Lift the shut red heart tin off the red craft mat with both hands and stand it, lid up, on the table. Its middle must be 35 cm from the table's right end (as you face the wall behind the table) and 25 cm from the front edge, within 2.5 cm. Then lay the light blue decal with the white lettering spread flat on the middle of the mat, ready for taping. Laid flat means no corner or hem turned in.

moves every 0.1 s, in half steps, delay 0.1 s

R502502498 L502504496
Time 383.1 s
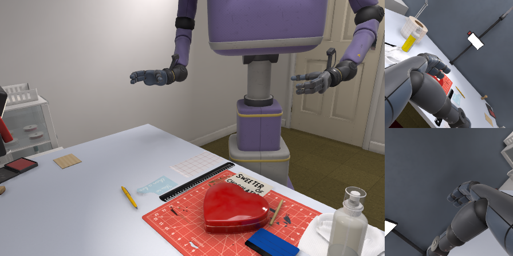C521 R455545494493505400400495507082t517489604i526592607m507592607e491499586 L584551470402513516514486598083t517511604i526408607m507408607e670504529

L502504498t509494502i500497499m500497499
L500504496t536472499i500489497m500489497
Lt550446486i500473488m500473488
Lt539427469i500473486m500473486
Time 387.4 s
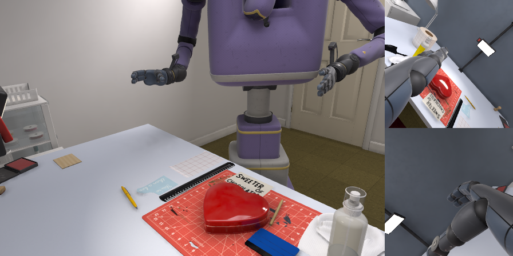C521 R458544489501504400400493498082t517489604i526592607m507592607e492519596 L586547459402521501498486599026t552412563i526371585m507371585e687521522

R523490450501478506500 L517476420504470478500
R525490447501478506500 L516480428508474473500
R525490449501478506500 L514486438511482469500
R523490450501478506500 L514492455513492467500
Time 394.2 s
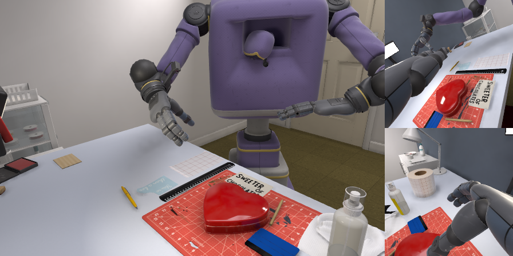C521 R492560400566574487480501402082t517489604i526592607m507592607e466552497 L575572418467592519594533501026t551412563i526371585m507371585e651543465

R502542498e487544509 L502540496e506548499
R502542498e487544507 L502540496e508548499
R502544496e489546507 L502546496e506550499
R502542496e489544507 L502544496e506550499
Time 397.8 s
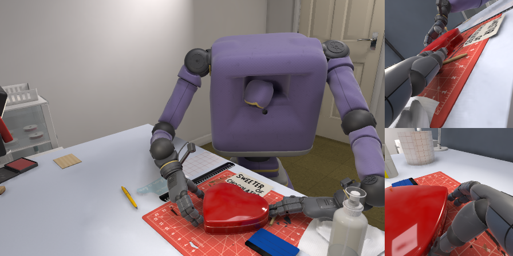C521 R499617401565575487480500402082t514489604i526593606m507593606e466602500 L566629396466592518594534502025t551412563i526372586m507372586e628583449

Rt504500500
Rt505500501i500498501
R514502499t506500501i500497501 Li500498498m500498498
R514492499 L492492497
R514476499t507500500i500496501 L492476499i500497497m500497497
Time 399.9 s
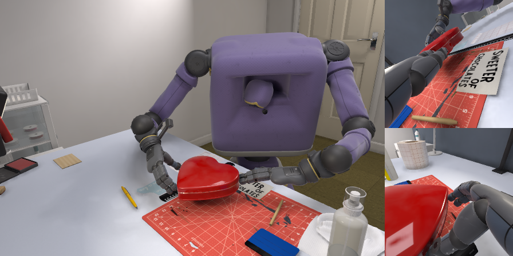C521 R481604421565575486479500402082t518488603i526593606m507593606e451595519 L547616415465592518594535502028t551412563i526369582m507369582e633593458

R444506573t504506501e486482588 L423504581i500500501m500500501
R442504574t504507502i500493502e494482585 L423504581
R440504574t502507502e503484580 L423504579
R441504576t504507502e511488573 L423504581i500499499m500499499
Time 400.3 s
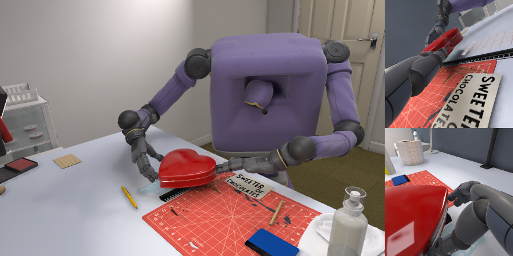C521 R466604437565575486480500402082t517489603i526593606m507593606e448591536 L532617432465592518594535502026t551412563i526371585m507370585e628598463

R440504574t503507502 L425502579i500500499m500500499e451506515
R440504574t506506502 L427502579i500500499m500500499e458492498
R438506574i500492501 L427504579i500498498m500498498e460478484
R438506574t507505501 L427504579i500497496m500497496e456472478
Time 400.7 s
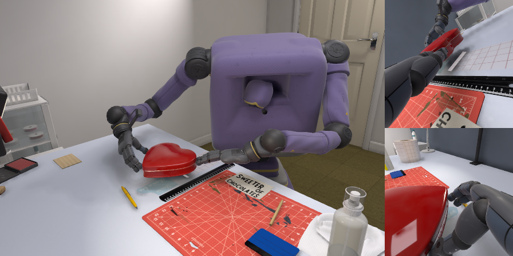C521 R451605454565575486480500402082t515490603i526593607m507593607e450589549 L517617448466592518594534502024t551412563i526373587m507373587e620599466

R438504574t506505501 L427504579i500496495m500496495e446468479
R440506572t504505501 L429504579e438466484
R442508572t506504501 L431506579i500498497m500498497e433462488
R450516563 L440516568e431468496
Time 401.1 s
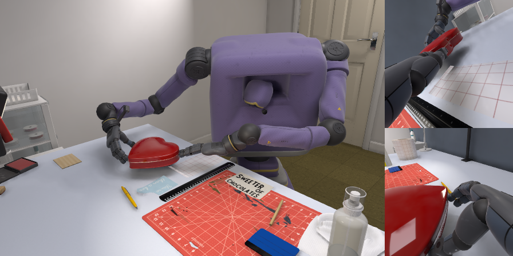C521 R436605470565575486480500402082t515490603i526592606m507592606e452587557 L502618465466592517594534502026t551412563i526371585m507371585e612593461

R460524550t506504501 L451524555i500498496m500498496e439486516
R471534539t502504501 L462534542i500497495m500497495
R481540530t504504501 L471538533i500497496m500498496
R490540519t506504501i500493502 L478538524i500496494m500496494
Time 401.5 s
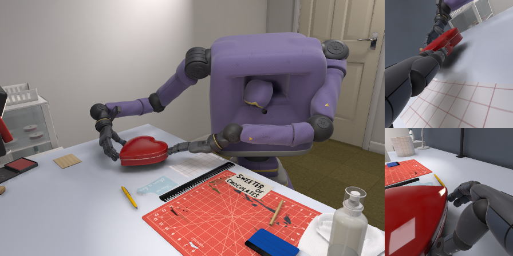C521 R425610482565575487480500402082t515490603i526592606m507592606e453586560 L491623477466592518594534502026t551412563i526370584m507370584e603591463

R495534511t506504501 L485532515i500495494m500495494
R500526504t504504501 L491524509
R506520499t502504501 L494520505i500500501m500500501
R510514497t505503501 L496514502i500502503m500502503e482504518
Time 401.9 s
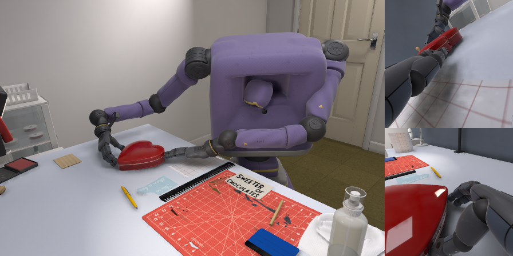C521 R422617485565575486480500402082t516490603i526592607m507592607e454587559 L489630480466592517594535502030t551412563i526366579m507366579e600592467

R510508497i500494501 Li500501502m500501502
Ri500495501 Li500502502m500502502
Rt501504501
Rt505504501m500502499 Li500502502m500502502
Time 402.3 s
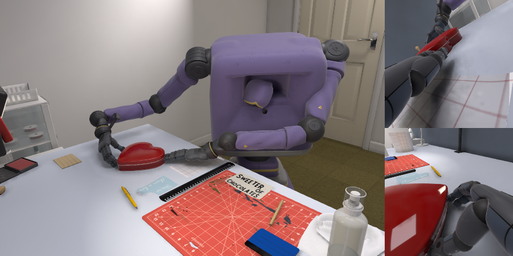C521 R422618485565575486480499402082t516490603i526591607m507591607e454587559 L488631480465592518594535502028t551412563i526368582m507368582e599593469

Ri500496501
Rt504503501
Rt503503501m500503499
Rt501504501i500496501 Li500501501m500500501
Rt505503501
Rt505503501 Lm500501502
Rt504503501 Lm500502502
Ri500497501
R500506498t503504501m500503499 L508502497
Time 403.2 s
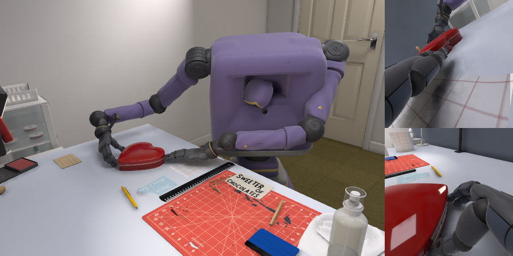C521 R422618485565575487480499402082t517490603i526591607m507591607e454587559 L488631480465592517594535502026t551412563i526370584m507370584e599594469

R490504499t501504501 L521500492m500502503
R482502500t503502501i500498501m500504499 L529498485m500500501
R478500500t500497501i500500501 L529498485m500499500
R484500499t499496500i500501500 L521500488i500499499
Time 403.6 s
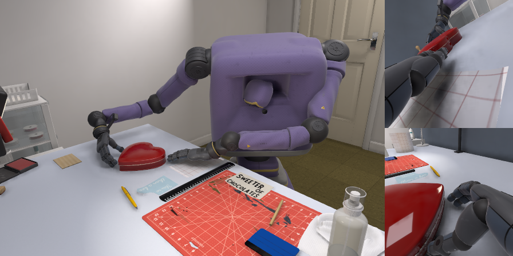C521 R420618486565575487481499402082t519493604i526592607m507592607e452587557 L492631479466592518594534501025t551412563i526371585m507371585e602594467

Rt499497500
Rt500498500i500499500m500502499
Rm500499500
Rt499500500
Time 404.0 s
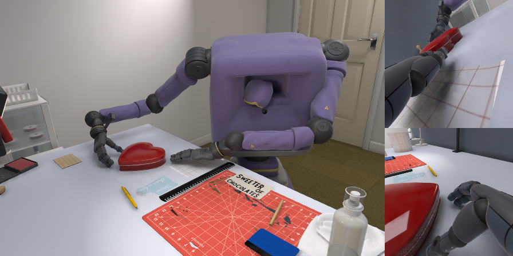C521 R417618486565575487480500402082t518489604i526594606m507594606e451586556 L494630477466592518594534501026t551412563i526370585m507370585e605594466

Rt498500500
R502500498m500499500
L502504496
R502500500
hold
L502504498
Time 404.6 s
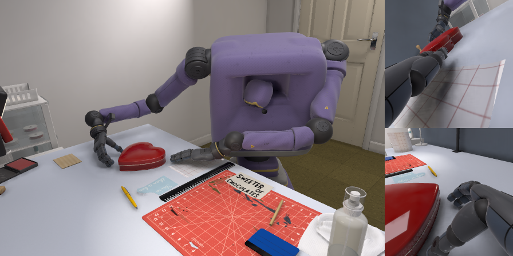C521 R417617486565575487480500402082t517489604i526592606m507592606e451586556 L494630477466592518594534501026t551412563i526370585m507370585e605594466

hold
R504498498 L502502498
R504488498e502496496 L502490498e491494515
R502474498e503488494 L502474498e490480525
R502460498e503474494 L502460500e488466527
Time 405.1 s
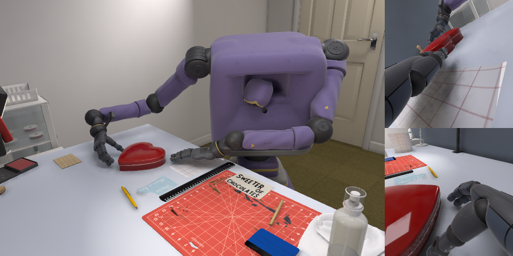C521 R418615486565574487481500402082t517489604i526592606m507592606e451586556 L494628477466592518594534501026t551412563i526370585m507370585e605594466

R502450500e500466496 L502452500e488460525
R502450498500500500500e500464498 L500450498e488460523
R502456498e498464498 L500458496e488460523
R502464498e500464498 L502466496e488460521
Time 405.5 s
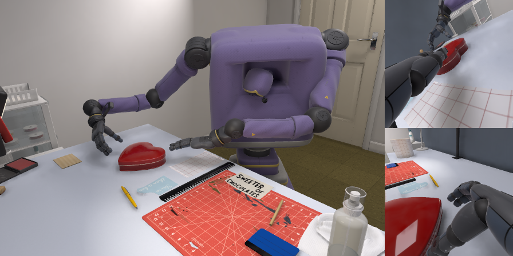C521 R417604486565574487480500402082t517489604i526592606m507592606e452580555 L494617478466592518594534501026t551412563i526370585m507370585e605586471

R502464498e500464498 L502466498e488458521
R504462498e498462500 L502464498e488458521
R504462496e498462500 L502464498e486460525
R502468496e500462496 L502470496e486462527
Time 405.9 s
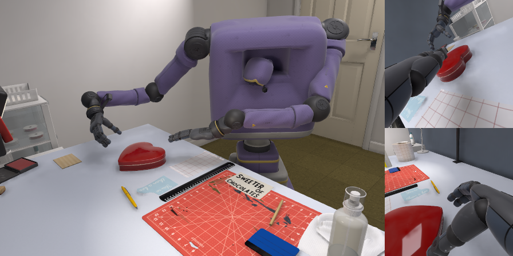C521 R418596486565574487480500402082t517489604i526592606m507592606e452572555 L494609478467593518594534501026t551412563i526370585m507370585e605577474

R502482498502500500500e502472496 L500482496e484472528
Re500488498 Le486490521
hold
hold
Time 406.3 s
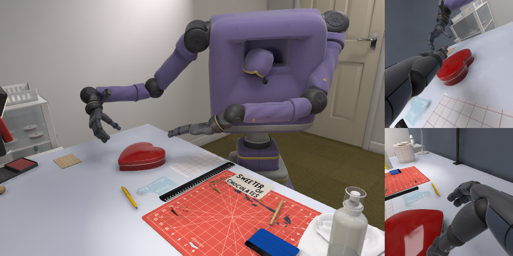C521 R417593486566574487480500402082t517489604i526592606m507592606e453567554 L494606478467592518594534501026t551412563i526370585m507370585e604571479

hold
R502500498
R512502495502502504500 L511502493500498500500
R533504487509506507500 L531500485500496500500e523498484
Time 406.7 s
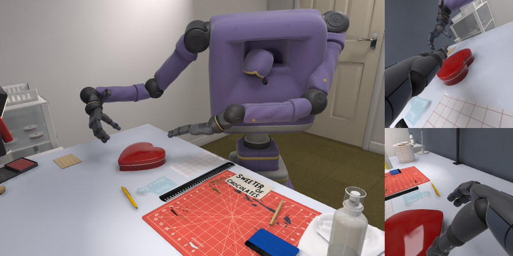C521 R418592486565575487480500402082t517489604i526592606m507592606e453567554 L494606477467593518594534502026t551412563i526370585m507370585e604572479

R558506477515510511500 L550498477500494500500e545492468
R581510468519512514500 L568496470500492500500e563488460
R593512463522514518500 L577496467502490500500e569490466
R597512461524516520500 L579494465502490500500e572498479
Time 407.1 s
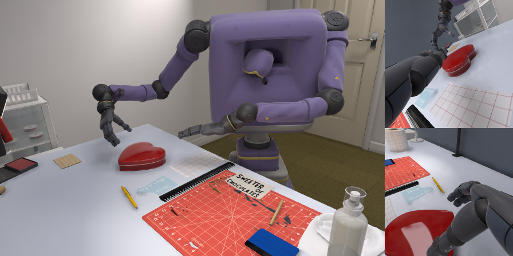C521 R431594481557582492472510404082t517489604i526592606m507592606e458570559 L506604472466593516594534507026t551412563i526370585m507370585e614570472

R599512461526518520500 L579494465500490500500e570504494
R599512461524518518500 L579494465500490500500
R601514461524516518500e513516485 L579496465502490500500
R601514459526516518500e509522467 L579496465502490500500
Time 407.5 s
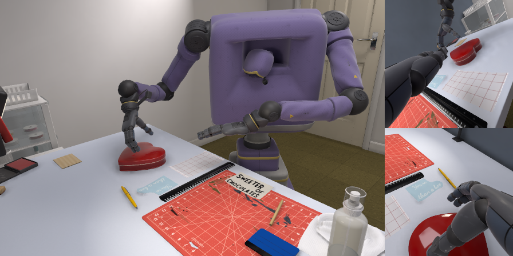C521 R452597473544590501458522412082t517489604i526592606m507592606e463573561 L523602465464593513593534514026t551412563i526370585m507370585e632570469

R599514459526516520500e508522451 L579494463500490500500
R599516459524516520500 L579494463500490500500
R597522461524516518500 L579496465500490500500
R591534464522516516500 L579496465500490500500
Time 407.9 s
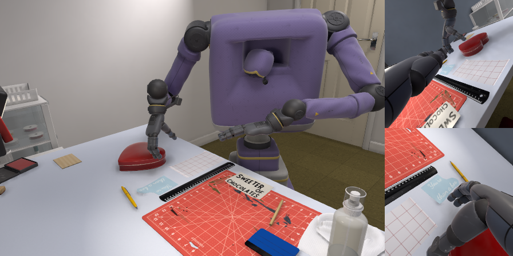C521 R473600465532594514445530423082t517489604i526592606m507592606e465578548 L540600458463592510592534522026t551412563i526370585m507370585e649568470

R577540469520514516500 L579496465502490500500
R558538477515508511500 L579496465502490500500
R539528484509504507500 L577496465500490500500
R517514492 L568496470500492500500
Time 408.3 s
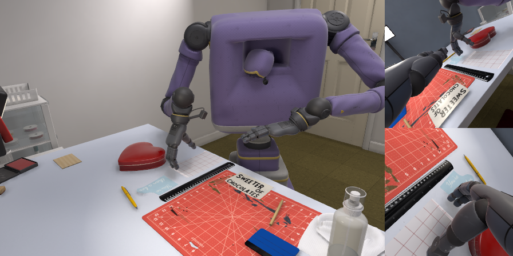C521 R487608460524594524435534432082t517489604i526592606m507592606e472584533 L557599450463592508589534529026t551412563i526370585m507370585e664563472

L554498475500494500500
L538500480500496500500
L523502486
L511502493502498500500
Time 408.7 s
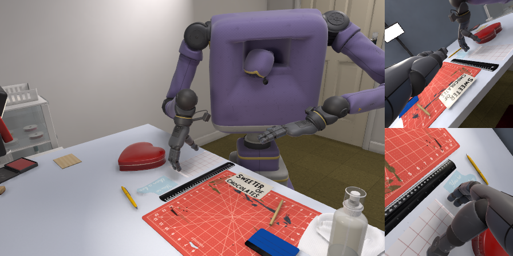C521 R488608459523594524434534432082t517489604i526592606m507592606e474584531 L567597446462592505588534533026t551412563i526370585m507370585e673559474

L506504495
hold
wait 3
R502504498
R502504498502502500500
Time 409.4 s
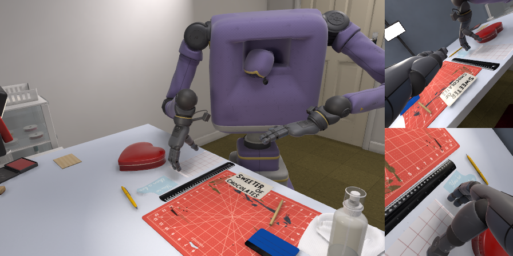C521 R488608459523594524434534432082t517489604i526592606m507592606e474584531 L568597446462592506588534534026t551412563i526370585m507370585e674558475

R502504498
R502504496500500500500
hold
Rt501501500
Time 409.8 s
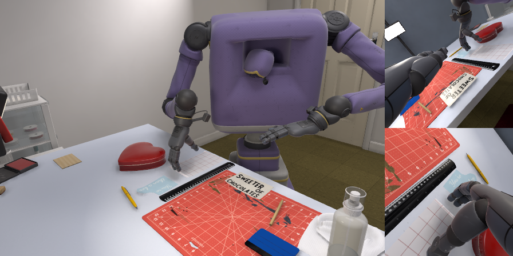C521 R488609459524594524434534433082t517489604i526592606m507592606e474584531 L568597446462592506588534534026t551412563i526370585m507370585e674558474

Rt517510502i500505499m500505499
Rt542535497i500513496m500513496
Rt550560481i500528487m500528487
Rt530576465i500528484m500528484
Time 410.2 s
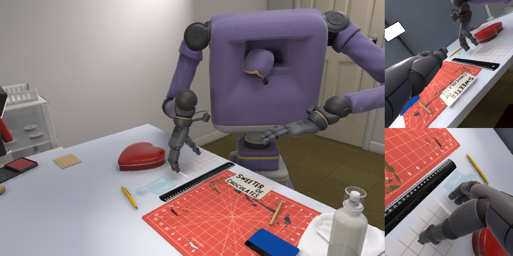C521 R488609459523594524434534433078t547507605i526601604m507601604e474584531 L568597446462592506588534534026t551412563i526370585m507370585e674558474

R502502498t498568462i500520486m500520486
Rt482543475i500510492m500510492
Rt483520489i500506494m500506494
Rt490508496i500504495m500504495
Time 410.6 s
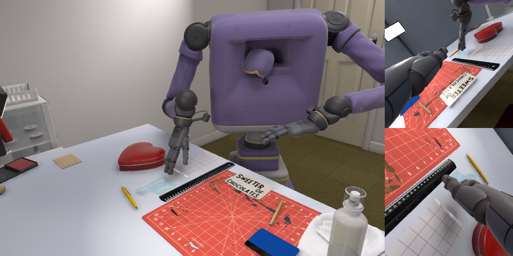C521 R488609459523594524434534433028t559583566i526626589m507626589e474584531 L568597446462592506588534534026t551412563i526370585m507370585e674558474

R502504498t494504498
R500518498
R500534498500498500500t499501499
R500536500t499500500
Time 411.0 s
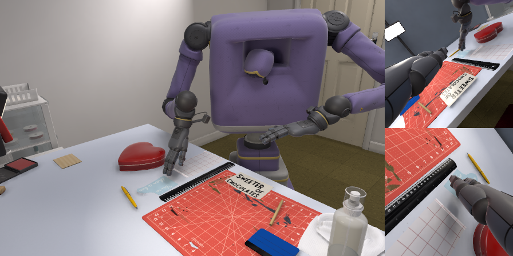C521 R488611459523594524434534433026t551588563i526629584m507629584e474584532 L568597446462592506588534534026t551412563i526370585m507370585e674558474

R502530498
R502524498i500500501m500500501
R502520498
R502512498
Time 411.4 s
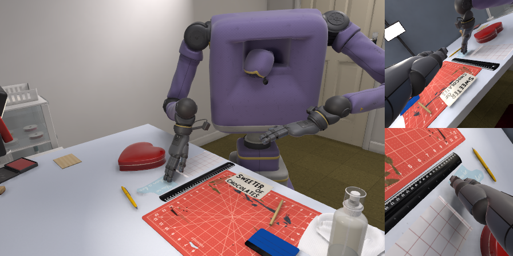C521 R488617459523594525435534432026t551588563i526630585m507630585e474585534 L568597446462592506588534534026t551412563i526370585m507370585e674558474

hold
Rm500500499
Rm500500499
R502504498502498498500
R496508502502494498500
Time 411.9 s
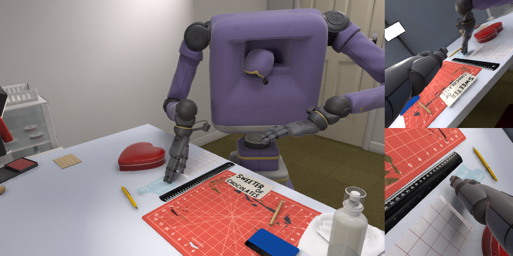C521 R488617459523594524435534432026t551588563i526630584m507630584e475585534 L568597446462592506588534534026t551412563i526370585m507370585e674558474

R491510507500488500500m500499500
R485510513502482500500i500499501m500499501
R479510516502478500500
R472508521502472498500
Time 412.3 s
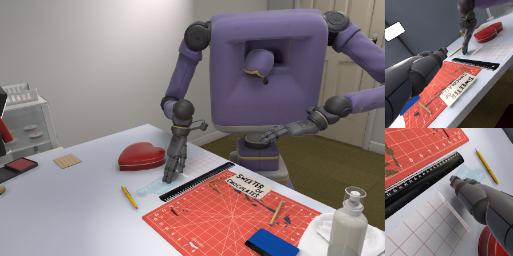C521 R485618461520594526442533425027t551588563i526631583m507631583e472583537 L568597446462592506588534534026t551412563i526370585m507370585e674558474

R468508523504466498500i500498503m500498502
R464508521504464498500m500498503
R462508522504464500500m500497503
R460508520506464499500i500497504
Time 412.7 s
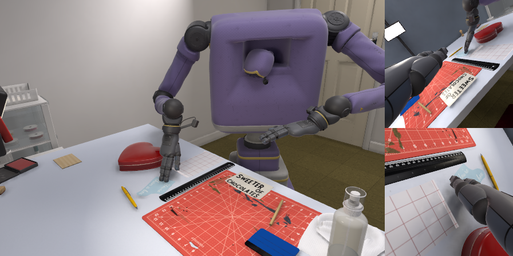C521 R478618466513595529463532413027t551588563i526631583m507631583e463578543 L568597446462592506588534534026t551412563i526370585m507370585e674558474

R459508516506464499500m500497504
R459508514506462497500i500497504m500497504
R457508512506462497500
R457510508506464499500
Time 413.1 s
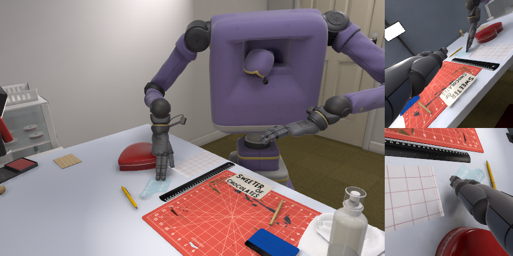C521 R468618469504595532489532406027t551588563i526631584m507631584e453570547 L568597446462592506588534534026t551412563i526370585m507370585e674558474

R456510506506464499500i500498502m500498502
R456510502506464499500i500498502m500498502
R456510500506464501500
R458510498506464501500i500497503m500496503
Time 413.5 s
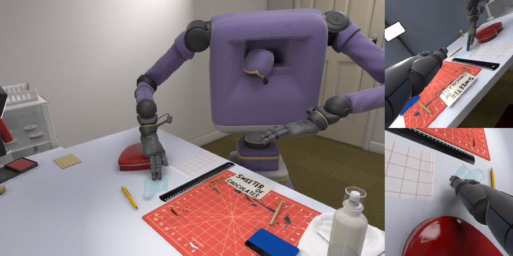C521 R459618470495595532515532406027t551588563i526631584m507631584e445561547 L568597446462592506588534534026t551412563i526370585m507370585e674558474

R459510494506464501500i500496504
R459508492506464501500m500495504
R457508490506464501500i500497503m500496504
R459508486504464502500i500498502m500495505
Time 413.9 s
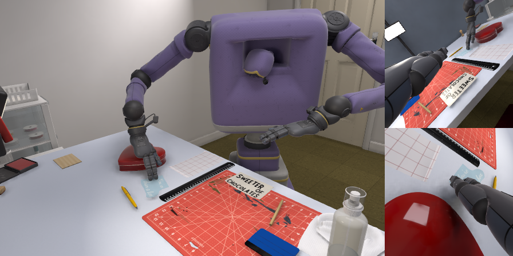C521 R450618468486595529539532414026t551588563i526629584m507629584e440555544 L568597446462592506588534534026t551412563i526370585m507370585e674558474

R462510483504462502500m500499502
R464510481506462501500m500497504
R468508479506464503500i500499502m500499502
R485508469504472504500m500495506
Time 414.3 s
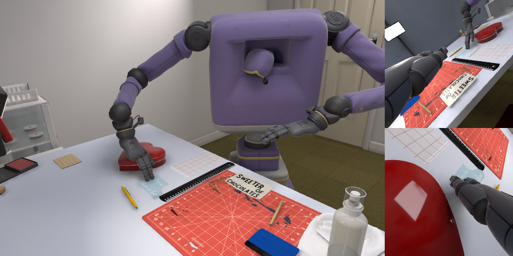C521 R441618465479595524562532428026t551588563i526630584m507630584e438553538 L568597446462592506588534534026t551412563i526370585m507370585e674558474

R508510459504480504500i500498503m500496505
R532510455504488504500i500497504
R550510451m500496505
R556510451i500497503m500497504
